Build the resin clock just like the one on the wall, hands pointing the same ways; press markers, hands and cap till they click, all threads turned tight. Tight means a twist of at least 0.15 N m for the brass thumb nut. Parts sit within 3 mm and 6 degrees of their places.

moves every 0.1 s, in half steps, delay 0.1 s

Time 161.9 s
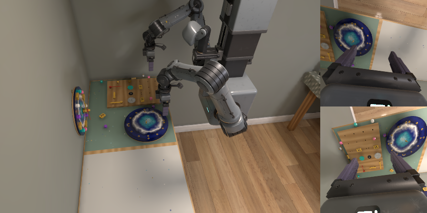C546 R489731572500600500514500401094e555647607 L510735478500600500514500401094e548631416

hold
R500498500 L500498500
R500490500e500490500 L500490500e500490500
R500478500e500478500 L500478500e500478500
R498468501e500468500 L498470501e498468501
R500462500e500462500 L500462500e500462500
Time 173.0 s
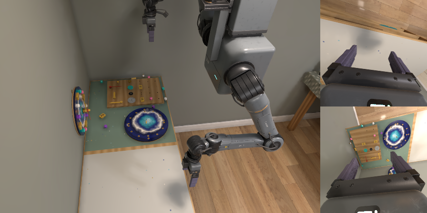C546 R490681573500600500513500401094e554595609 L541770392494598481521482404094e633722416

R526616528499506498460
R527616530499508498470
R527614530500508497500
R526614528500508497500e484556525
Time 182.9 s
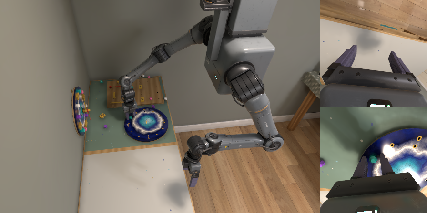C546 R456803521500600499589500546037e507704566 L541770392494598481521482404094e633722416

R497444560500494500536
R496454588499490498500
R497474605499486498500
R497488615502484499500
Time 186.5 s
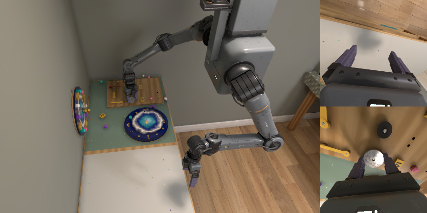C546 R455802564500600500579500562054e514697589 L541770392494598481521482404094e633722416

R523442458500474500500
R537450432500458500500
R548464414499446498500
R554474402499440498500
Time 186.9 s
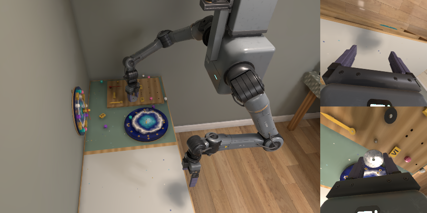C546 R461791553499600500561500579054e515694594 L541770392494598481521482404094e633722416

R554480402500438500500
R552484403500438500500
R552486403499440498500e471498462
R553490400499440498500e458482454
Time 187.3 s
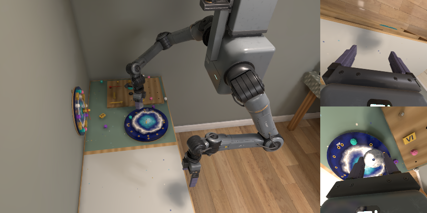C546 R472787531499600500519500598054e513695590 L541770392494598481521482404094e633722416

R552494406500440500500e456484445
R542508423500452500500e472500449
R532522443500464500500
R518524471500482500500
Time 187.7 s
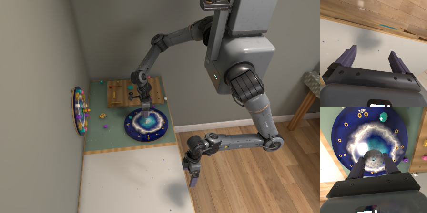C546 R483787513500600500479500598054e505693579 L541770392494598481521482404094e633722416

R507522492500494500500
R498514501
hold
hold
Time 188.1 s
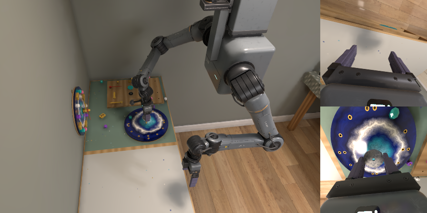C546 R484791510500600500473500596054e505695576 L541770392494598481521482404094e633722416

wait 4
R499504498
R499512498
R499522498
R500528500
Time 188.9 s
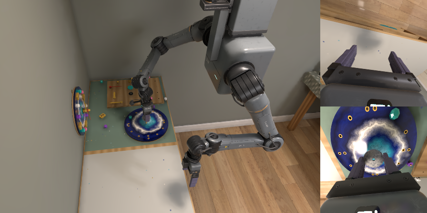C546 R484792510500600500473500596054e505696575 L541770392494598481521482404094e633722416

R500530500
R500528500
R500518500
R500510500
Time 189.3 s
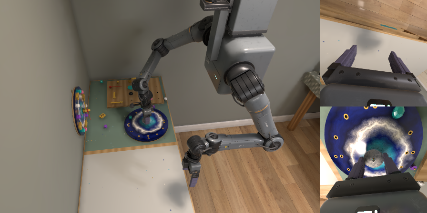C546 R484799510500600500473500596054e506698574 L541770392494598481521482404094e633722416

R500506500
R501506502
hold
R500502500
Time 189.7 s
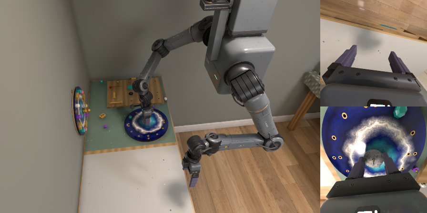C546 R484800510500600500473500596054e506699573 L541770392494598481521482404094e633722416

hold
hold
R500510500
R500520500
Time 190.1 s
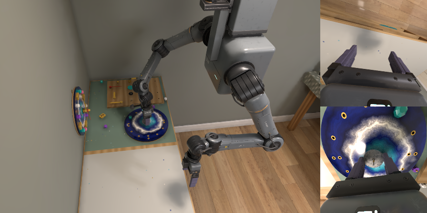C546 R484801510500600500473500596054e506699573 L541770392494598481521482404094e633722416

R501522502
R500516500500500500518
hold
hold
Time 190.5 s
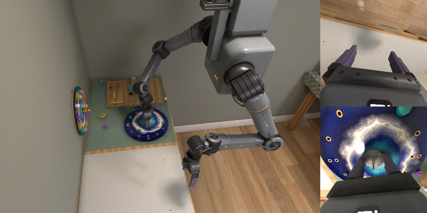C546 R484805510500600500473500596054e507700572 L541770392494598481521482404094e633722416

hold
hold
hold
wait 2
R500486500
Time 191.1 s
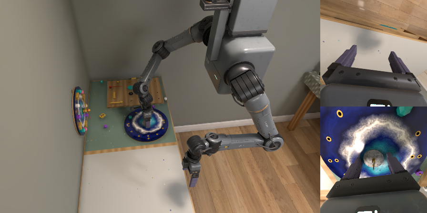C546 R484805510500600500473500596072e507701572 L541770392494598481521482404094e633722416

R500466503
R492440516500494500500
R486426535502486499486
R473442570502476499500
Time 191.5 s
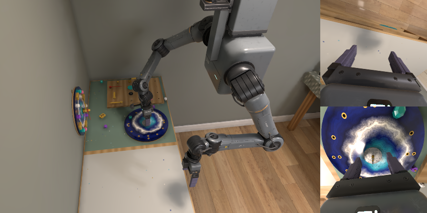C546 R483798511500600500471500596072e506697575 L541770392494598481521482404094e633722416

R465470599500464500500
R458488614500458500500
R455494614500456500500
R455498614500456500500
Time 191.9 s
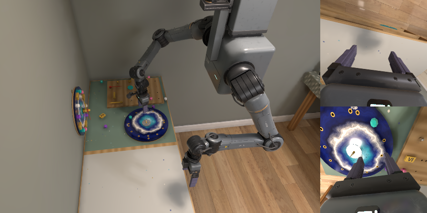C546 R476789531500600500449500586058e507688589 L541770392494598481521482404094e633722416

R457500615500458500500
R458502614500458500500
R455504614500456500500
R455504614500456500500
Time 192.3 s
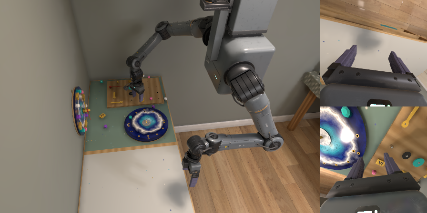C546 R466789556500600500424500565058e511681600 L541770392494598481521482404094e633722416

R457506615500456500500
R457506612500456500500
R459510611501458502500
R460518603501460502500
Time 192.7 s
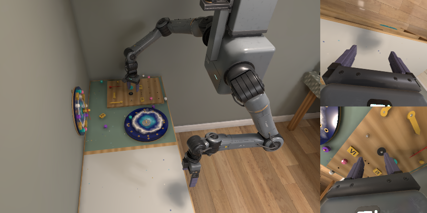C546 R457790581500600500407500537058e512677603 L541770392494598481521482404094e633722416

R466528588502466499500
R477532552500478500500
R491530522e487514472
R499518506501498502500
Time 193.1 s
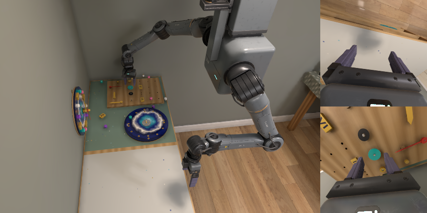C546 R449795599500600500401500513058e508680596 L541770392494598481521482404094e633722416

hold
hold
hold
hold
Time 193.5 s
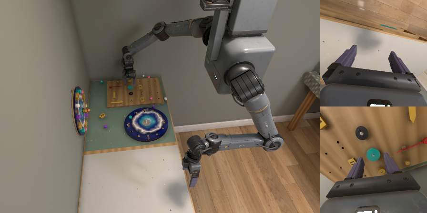C546 R449798600500600500401500512058e507681595 L541770392494598481521482404094e633722416

R502518499
R502532499
R500532497
R500522500
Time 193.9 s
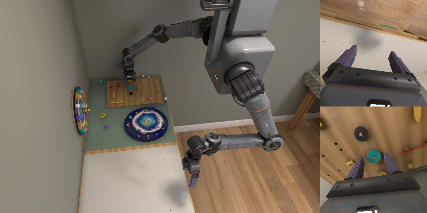C546 R449802600500600500401500512058e507684592 L541770392494598481521482404094e633722416

R501512502
hold
R498500501
R498500501502500499460
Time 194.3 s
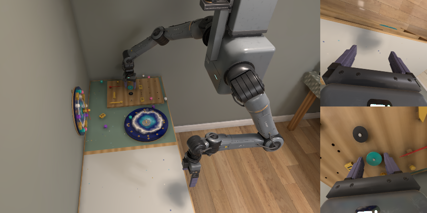C546 R450804600500600500401500512058e506686589 L541770392494598481521482404094e633722416

R500500500500500497460
R499500498500500500460
hold
R500500500500500500460
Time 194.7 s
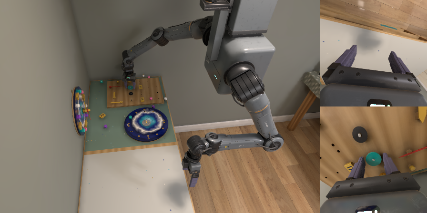C546 R449804600500600501401500512046e506687588 L541770392494598481521482404094e633722416

R500500500500500500460
R500500500500500500490
R500500500500500500490
R502500499500500500490
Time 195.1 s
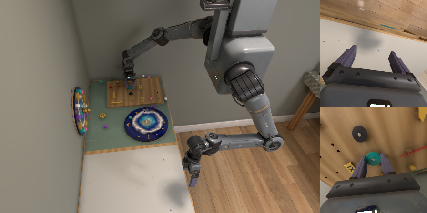C546 R449804600500600501401500512041e506687588 L541770392494598481521482404094e633722416

hold
hold
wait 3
R498484501
R501468494
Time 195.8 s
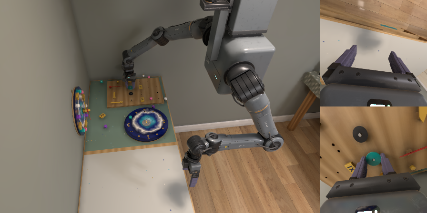C546 R450804600500600501401500512041e506686589 L541770392494598481521482404094e633722416

R510452470
R524444439
R532454413
R539470396e508474521
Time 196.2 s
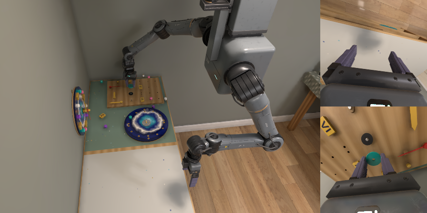C546 R452795593500600501401500512041e509678599 L541770392494598481521482404094e633722416

R545480386
R543484388
R543488388
R542488386
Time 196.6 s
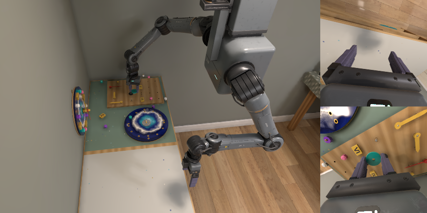C546 R461789570500600501401500512041e510675601 L541770392494598481521482404094e633721416

R545490386
R543490388
R542492386
R543492388
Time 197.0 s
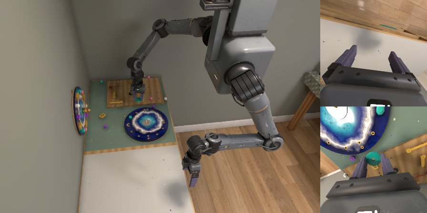C546 R470787545500600501401500512041e506677595 L541770392494598481521482404094e633721416

R543494388
R541500392e471520432
R536510405e475518434
R528520427e485522444
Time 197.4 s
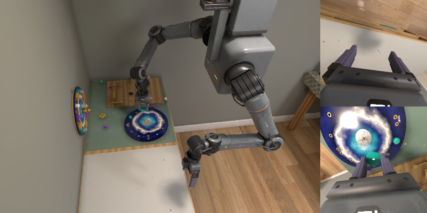C546 R480786520500600501401500512041e500682582 L541770392494598481521482404094e633721416

R516526461499500498500
R506524488
R498514501
hold
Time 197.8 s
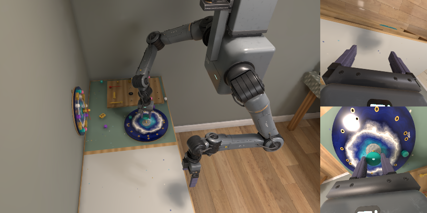C546 R484791510501600500401501512041e498686573 L541770392494598481521482404094e633722416

hold
hold
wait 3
R503506500501500502500
R503512500
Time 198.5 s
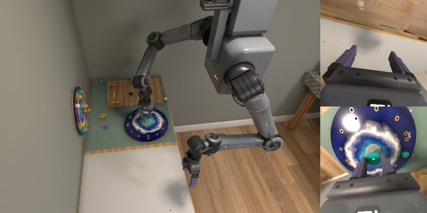C546 R483791510501600500401501512041e498686573 L541770392494598481521482404094e633722416

R503522500
R500528500
R500530500
R500528500
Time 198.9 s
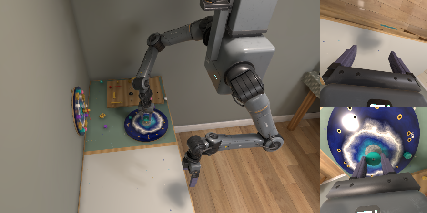C546 R484796510500600501401500512041e499689572 L541770392494598481521482404094e633722416

R500518500
R500510500
R500508500
R502506499
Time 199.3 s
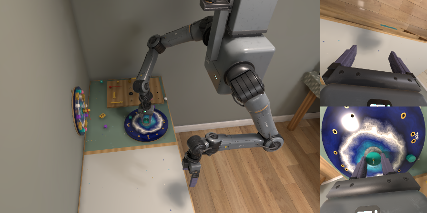C546 R484800510500600501401500512041e500691570 L541770392494598481521482404094e633722416

hold
R500502500
hold
hold
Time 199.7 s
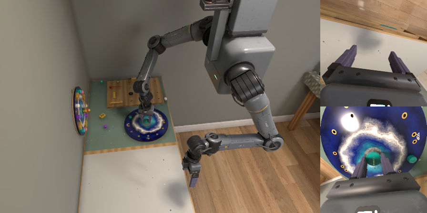C546 R484801510500600501401500512041e500691570 L541770392494598481521482404094e633722416

R500508500
R500514500
R501514502
R500510500500500500518
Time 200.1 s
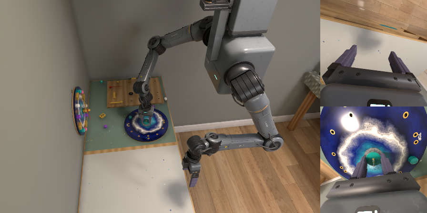C546 R484803510500600501401500512041e500692569 L541770392494598481521482404094e633722416

R500506500
hold
hold
hold
hold
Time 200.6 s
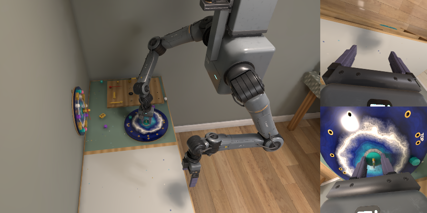C546 R484804510500600501401500512041e500693569 L541770392494598481521482404094e633722416

hold
hold
hold
hold
R500486500
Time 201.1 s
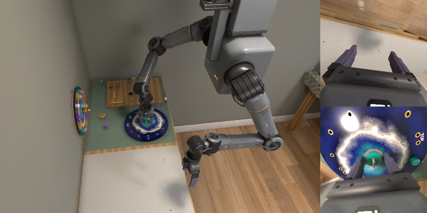C546 R484804510500600501401500512059e500693569 L541770392494598481521482404094e633722416

R500468503
R492444516
R484432535500500500490
R469446566
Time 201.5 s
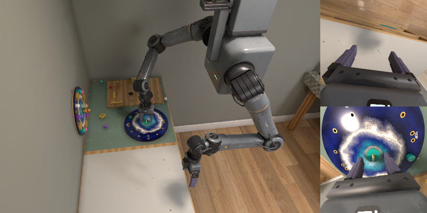C546 R483797512500600501401500512059e499689573 L541770392494598481521482404094e633722416

R460470593
R455488606
R451496607
R453500608
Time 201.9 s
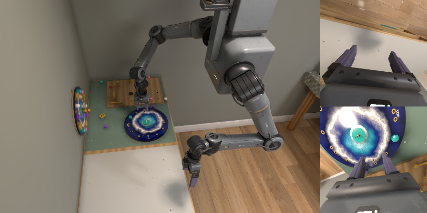C546 R475789530500600500401500512049e502681587 L541770392494598481521482404094e633722416

R453502608
R452504606
R452506606
R452508606
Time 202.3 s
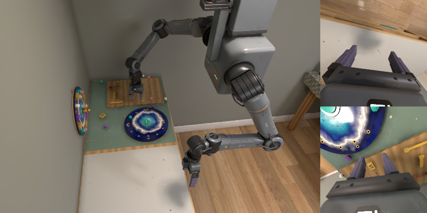C546 R465789553500600500401500512049e507677596 L541770392494598481521482404094e633722416

R452512606
R458522597
R466530581
R480532547
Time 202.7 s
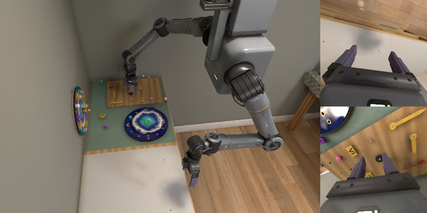C546 R454792576500600500401500512049e508676598 L541770392494598481521482404094e633722416

R490528517
R498518504
hold
hold
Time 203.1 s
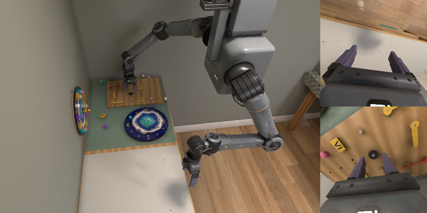C546 R452798583500600500401500512049e507680594 L541770392494598481521482404094e633722416

R500500497
hold
hold
R500500500
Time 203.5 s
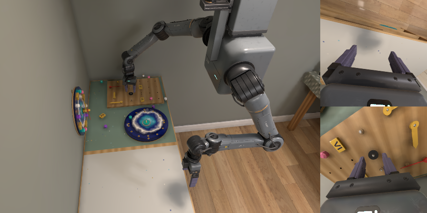C546 R452798583500600501401500512049e507680595 L541770392494598481521482404094e633722416

hold
R500502500
R500516500499498498500
R502530499
R502532499
R502522499498500501500
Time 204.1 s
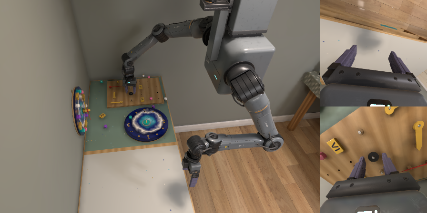C546 R452802582501600500401501511049e506682592 L541770392494598481521482404094e633722416

R498510501
hold
hold
R502500499500500500460
R500500500500500500460
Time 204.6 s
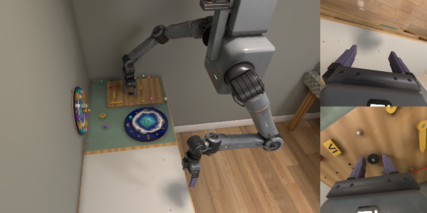C546 R452805583500600499401500511049e506684590 L541770392494598481521482404094e633722416

R500500500500500500460
hold
R500500500500500500460
R500500500500500500490
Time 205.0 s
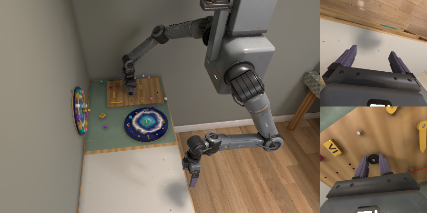C546 R452805582500600499401500511032e506684590 L541770392494598481521482404094e633722416

R500500500500500500490
R500500500500500500490
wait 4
R500486500
R501470494
